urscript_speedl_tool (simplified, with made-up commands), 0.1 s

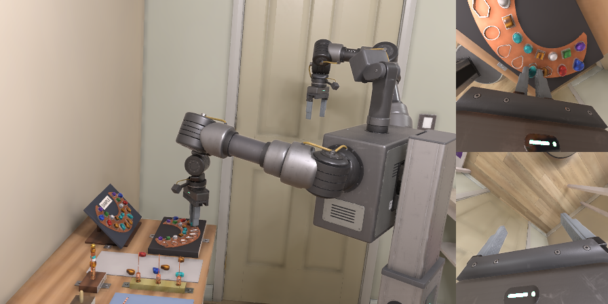R 389 285 1951, 0 100 0, -62 0 -78, 110. L -75 623 1529, 0 100 1, -48 -1 88, 14. Base. Camera 670, 2 23 97, 100 -7 0

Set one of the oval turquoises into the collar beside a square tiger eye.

right: speedl(in_tool([0.000, 0.000, 0.000, 0.00, 0.00, 0.00]), a=5)
right: rq_move(0)
left: speedl(in_tool([-0.002, 0.002, 0.023, 0.00, 0.00, 0.00]), a=5)
left: rq_move(255)
set_base([0.000, 0.000, 0.00])
